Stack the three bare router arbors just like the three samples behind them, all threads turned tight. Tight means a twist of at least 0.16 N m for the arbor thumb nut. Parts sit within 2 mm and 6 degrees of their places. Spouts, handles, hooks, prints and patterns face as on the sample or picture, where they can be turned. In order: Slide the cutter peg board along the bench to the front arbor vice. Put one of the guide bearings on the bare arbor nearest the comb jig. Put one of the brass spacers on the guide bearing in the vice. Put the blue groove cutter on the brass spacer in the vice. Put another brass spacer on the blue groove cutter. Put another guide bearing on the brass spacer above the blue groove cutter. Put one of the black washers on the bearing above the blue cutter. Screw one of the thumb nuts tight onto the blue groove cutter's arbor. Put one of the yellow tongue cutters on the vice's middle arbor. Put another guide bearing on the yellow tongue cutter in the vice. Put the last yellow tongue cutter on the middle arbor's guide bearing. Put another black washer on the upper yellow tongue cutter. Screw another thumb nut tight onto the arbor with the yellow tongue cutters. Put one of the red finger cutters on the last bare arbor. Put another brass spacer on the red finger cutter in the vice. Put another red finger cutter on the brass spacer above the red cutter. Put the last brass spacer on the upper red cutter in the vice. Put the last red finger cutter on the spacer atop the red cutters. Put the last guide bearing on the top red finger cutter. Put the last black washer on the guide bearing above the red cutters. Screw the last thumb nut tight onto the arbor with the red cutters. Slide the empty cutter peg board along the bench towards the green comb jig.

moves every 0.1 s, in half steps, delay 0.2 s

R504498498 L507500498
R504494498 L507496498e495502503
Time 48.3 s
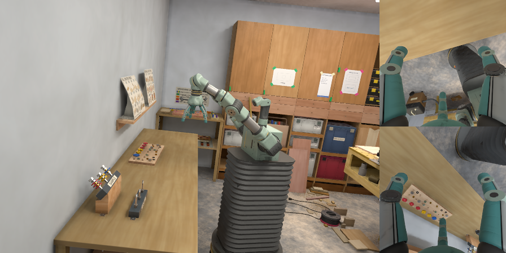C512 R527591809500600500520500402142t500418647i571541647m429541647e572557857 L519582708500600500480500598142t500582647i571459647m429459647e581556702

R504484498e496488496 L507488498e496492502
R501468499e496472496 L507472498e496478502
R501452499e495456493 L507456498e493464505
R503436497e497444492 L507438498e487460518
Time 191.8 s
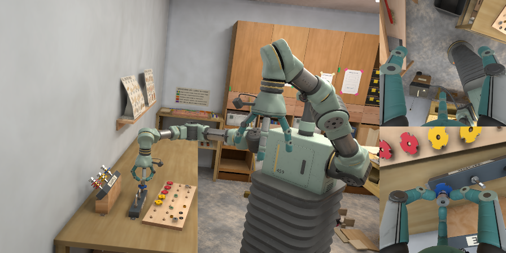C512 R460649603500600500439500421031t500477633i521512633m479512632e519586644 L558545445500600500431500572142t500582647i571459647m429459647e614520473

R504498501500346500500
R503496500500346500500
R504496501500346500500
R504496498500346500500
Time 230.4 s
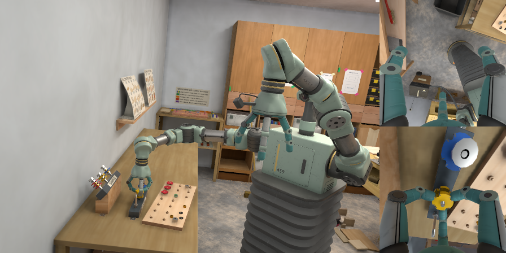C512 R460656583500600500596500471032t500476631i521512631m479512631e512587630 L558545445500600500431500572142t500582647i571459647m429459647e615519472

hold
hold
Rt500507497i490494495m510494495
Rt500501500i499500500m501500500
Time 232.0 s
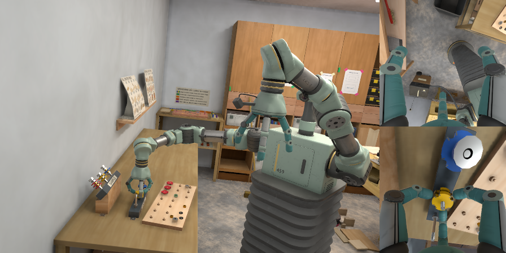C512 R460654583500600500596500471043t500470632i526515632m475515633e512587630 L558545445500600500431500572142t500582647i571459647m429459647e615519472

R540422488500522500500
R572438479500532500500
R603462468500540500500
R625480464500546500500
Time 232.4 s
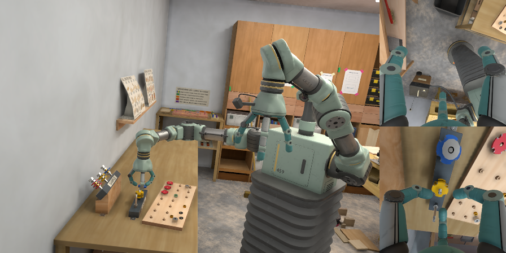C512 R466643581500600500592500460044t500470632i526515632m474515633e513583633 L558545445500600500431500572142t500582647i571459647m429459647e615519472

R638492459500550500500
R642500457500552500500
R643510456501552499500
R643522456500552497500
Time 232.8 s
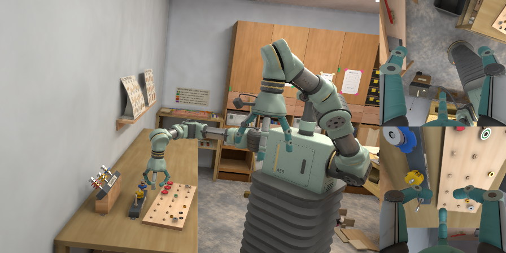C512 R483642575499600500580501441044t500470632i526515632m474515633e515583638 L558545445500600500431500572142t500582647i571459647m429459647e615519472

R635542459499552499500
R620564464499550499500
R593576473499544499500
R561576482499536499500
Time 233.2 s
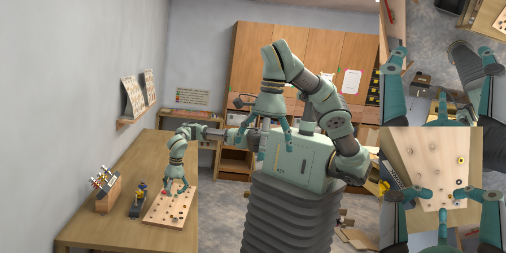C512 R506649568499600500559501419044t500470632i526515632m474515633e515586638 L558545445500600500431500572142t500582647i571459647m429459647e615519472

R535560491499524499500e498526487
R517538496e498514490
hold
R504504498500502500500
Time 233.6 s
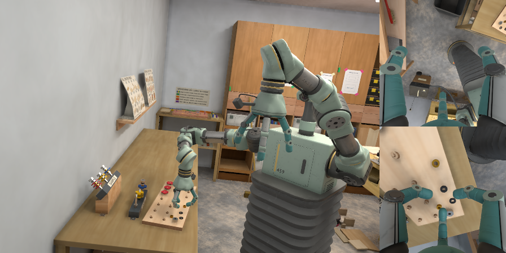C512 R511659566500600500548500412044t500470632i526515632m474515633e515591636 L558545445500600500431500572142t500582647i571459647m429459647e615519472

R503498500
hold
hold
hold
hold
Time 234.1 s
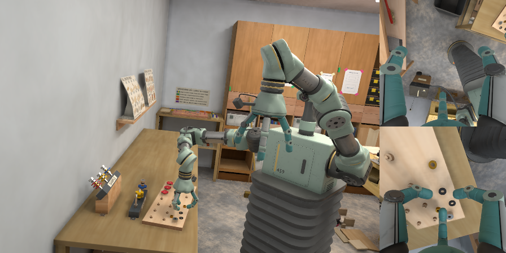C512 R511659566500600500547500412044t500470632i526515632m474515633e515591636 L558545445500600500431500572142t500582647i571459647m429459647e615519472

R501496501
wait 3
R503504500t500506500i496498500m504497500
R503510500
R503522500i496498500m504498500
R503528500t500503500i496497500m504498500
R503528500t500502500i496497500m504498500
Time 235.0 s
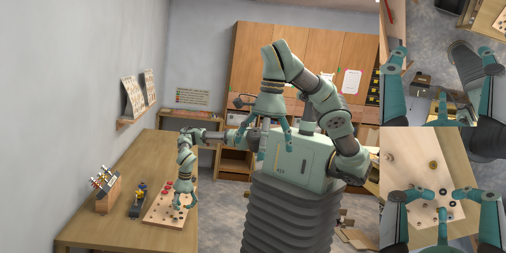C512 R511661566500600500547500412035t500476632i522513632m477513633e515592636 L558545445500600500431500572142t500582647i571459647m429459647e615519472

R503526500t500502500i496498500m504498500
R503518500t500499500i499500500m501500500
R503512500t500500499i498499499m502499499
R503508500t500502500i499499500m501499500
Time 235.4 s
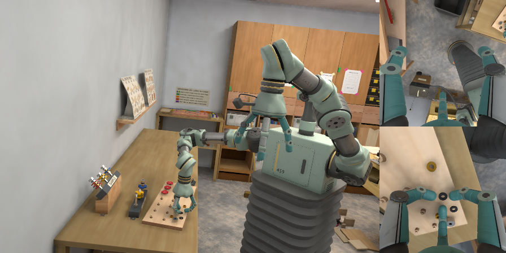C512 R511666566500600500547500412028t500478632i519511632m481511633e515594635 L558545445500600500431500572142t500582647i571459647m429459647e615519472

R503506500t500501500i498499499m502498499
Rt500501500i498499499m502499499
Ri499499500m501500500
Rt500501500i499499500m502499500
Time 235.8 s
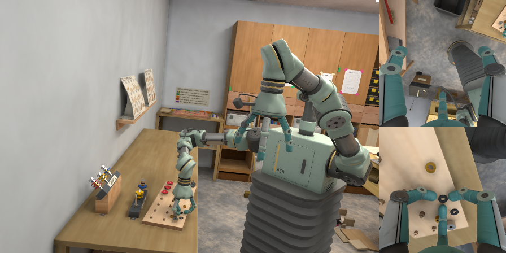C512 R511667566500600500547500412024t500479632i517510632m483510632e515594635 L558545445500600500431500572142t500582647i571459647m429459647e615519472

Ri499499500
hold
Rt500501500
Rt500502500i498499500m501499500
Rt500503500i497499499m502499499
Ri497498499m503498499
R503490500t500502500i497498499
R503476500t500502499m503499499
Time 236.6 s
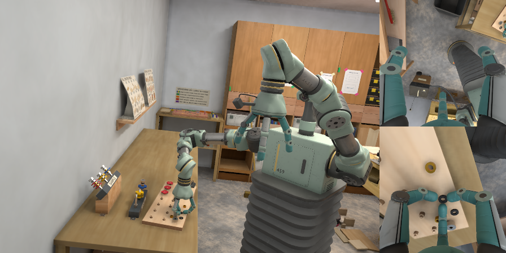C512 R511667566500600500547500412018t500482631i514508631m486508631e515594635 L558545445500600500431500572142t500582647i571459647m429459647e615519472

R501448501i498499499m502499499
R501438501t500502500i498499500
R501450501t500503502i498499502m502499502
Rt500503502
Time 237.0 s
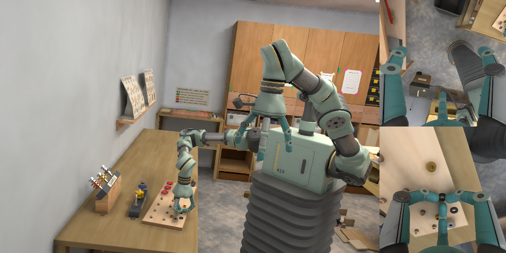C512 R511662566500600500547500412012t500484631i511506630m489507630e515592636 L558545445500600500431500572142t500582647i571459647m429459647e615519472

R503488500t500504501i498499502m502499502
Rt500505500i496498501m503498501
Rt500505500i496498500m504498500
Rt500505500i495498500m504497500
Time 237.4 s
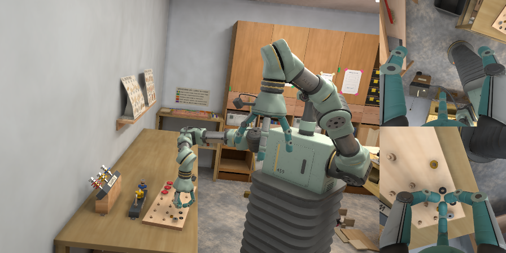C512 R511659566500600500547500412008t500488633i510505633m490506632e515591636 L558545445500600500431500572142t500582647i571459647m429459647e615519472

Rt500499500i500500499m499500500
R504498501t500489501i510506500m490505500
R504502501t500488501m490506500
Rt500491500i509505500
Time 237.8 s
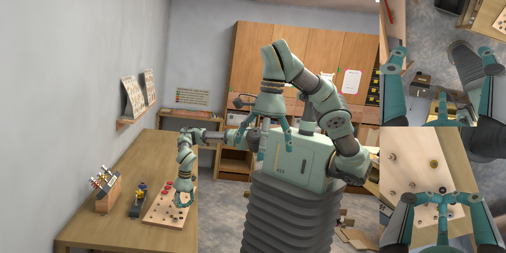C512 R511659566500600500547500412002t500491633i507504633m492504633e515591636 L558545445500600500431500572142t500582647i571459647m429459647e615519472

Rm496503500
Ri502501500
hold
hold
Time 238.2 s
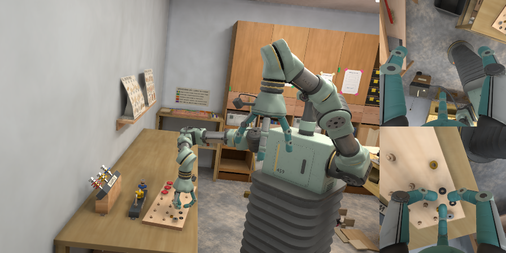C512 R511659566500600500547500412025t500480633i517510633m482510633e515591636 L558545445500600500431500572142t500582647i571459647m429459647e615519472

hold
R503512500
R503526500
R501536501
R501538501
R501530501
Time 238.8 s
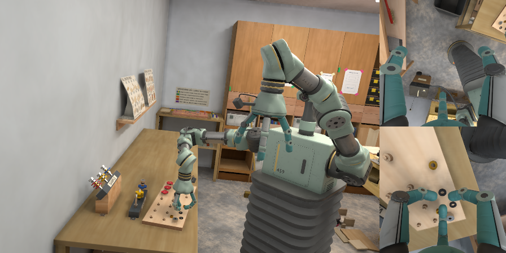C512 R511663566500600500547500412025t500480633i517510633m482510633e515592636 L558545445500600500431500572142t500582647i571459647m429459647e615519472

R503522500
hold
hold
hold
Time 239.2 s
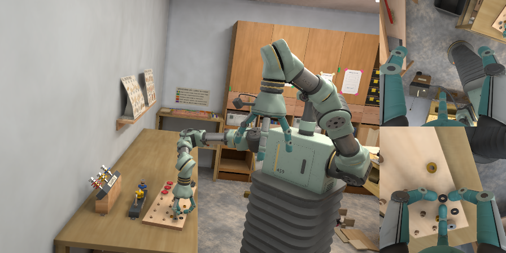C512 R511667566500600500547500412025t500480633i517510633m483510633e515594635 L558545445500600500431500572142t500582647i571459647m429459647e615519472

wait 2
Rt500505500i496498500m504497500
hold
Rt500505500i496498500
Rt500504500i496498500m504498500
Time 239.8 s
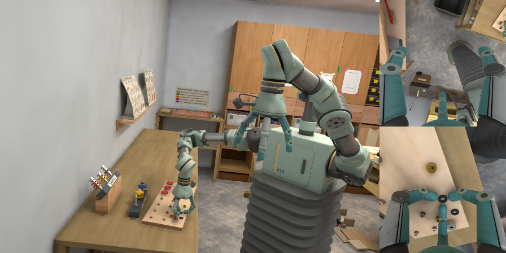C512 R511667566500600500547500412017t500484632i515508632m486508632e515594635 L558545445500600500431500572142t500582647i571459647m429459647e615519472

Rt500503500i496498500m504498500
Rt500501500i499499500m504498500
Rt500500499i498499499m502499499
Rt500502498i497497497m503498497
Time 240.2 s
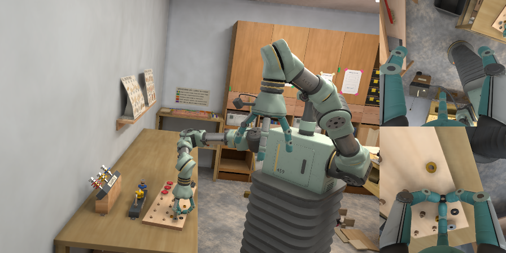C512 R511667566500600500547500412013t500486633i513508633m488507633e515594635 L558545445500600500431500572142t500582647i571459647m429459647e615519472

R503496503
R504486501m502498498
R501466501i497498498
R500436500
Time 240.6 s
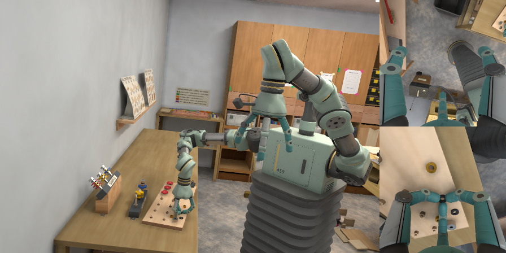C512 R511667566500600500547500412013t500485632i513507632m488507632e515594635 L558545445500600500431500572142t500582647i571459647m429459647e615519472

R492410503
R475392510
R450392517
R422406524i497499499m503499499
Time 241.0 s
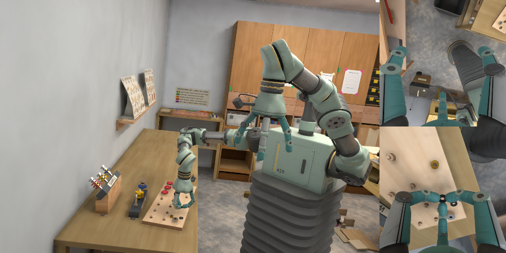C512 R510656567500600500547500412011t500486631i512506631m489506631e515590637 L558545445500600500431500572142t500582647i571459647m429459647e615519472

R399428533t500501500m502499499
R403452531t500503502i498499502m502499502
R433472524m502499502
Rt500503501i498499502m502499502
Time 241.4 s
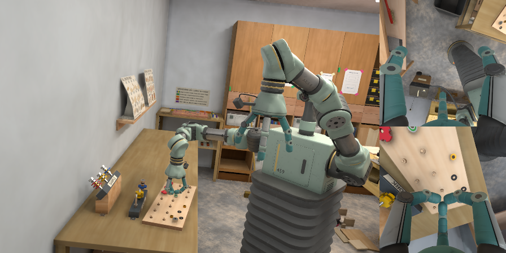C512 R496643571500600500547500412006t500488631i509505631m491505630e516585639 L558545445500600500431500572142t500582647i571459647m429459647e615519472

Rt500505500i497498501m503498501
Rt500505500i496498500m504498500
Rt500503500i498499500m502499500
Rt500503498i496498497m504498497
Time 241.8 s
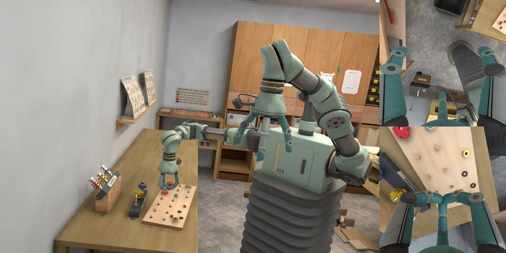C512 R492642572500600500547500412000t500492633i507504633m493504633e516584639 L558545445500600500431500572142t500582647i571459647m429459647e615519472

R507500498t500502498
R520508496t500497499i501500498m499500498
R539520492t500491499i507504499m493504499
R562536488t500487500i511506499m489506499
R578550484t500490500
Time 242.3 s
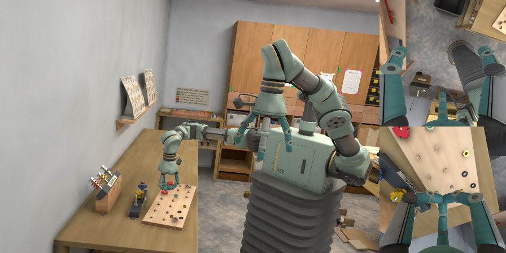C512 R493643572500600500547500412001t500491633i507504633m493504633e516584639 L558545445500600500431500572142t500582647i571459647m429459647e615519472

R584564481
R580568482
R560564486
R541550490
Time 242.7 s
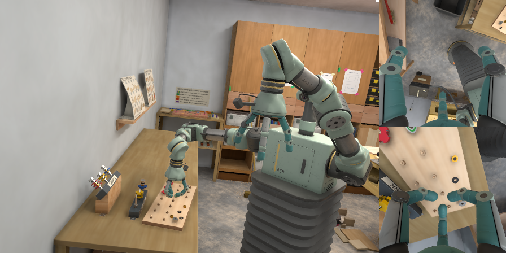C512 R504651570500600500547500412024t500480633i517510632m483510632e516588639 L558545445500600500431500572142t500582647i571459647m429459647e615519472

R522530496
R510514498
hold
hold
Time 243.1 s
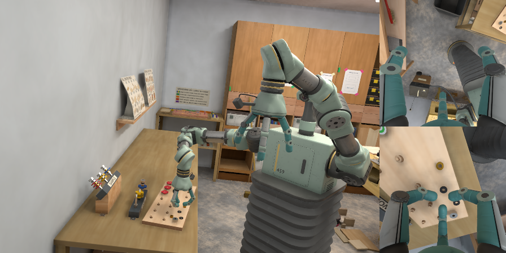C512 R510659568500600500547500412025t500480633i518510632m482510632e516591638 L558545445500600500431500572142t500582647i571459647m429459647e615519472

hold
R503510500
R503524500
R503536500
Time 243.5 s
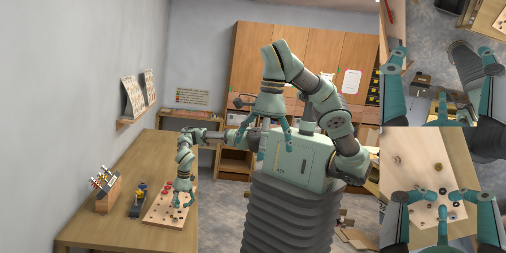C512 R510660568500600500547500412025t500480633i518510632m482510632e516591638 L558545445500600500431500572142t500582647i571459647m429459647e615519472

R503538500
R503530500
R503522500
hold
